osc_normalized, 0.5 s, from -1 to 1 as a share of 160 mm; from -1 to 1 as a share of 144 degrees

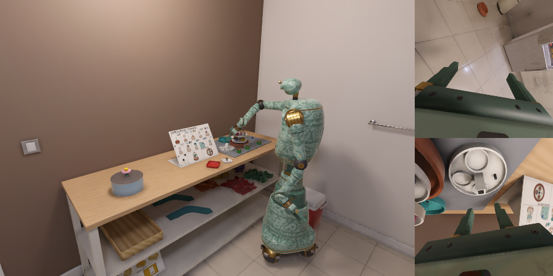R 584 -156 983, 64 2 -77, -4 100 -1, 46. L -77 325 589, -75 26 -60, -18 80 57, 110. Base. Camera 128 1799 1621, 31 -90 -30, -95 -32 0

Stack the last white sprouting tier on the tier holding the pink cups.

[0.055, -0.025, -0.116, -0.001, -0.030, -0.037, 0.16, 0.000, 0.000, 0.000, 0.000, 0.000, 0.000, -1.00, 0.000, 0.000, 0.000]
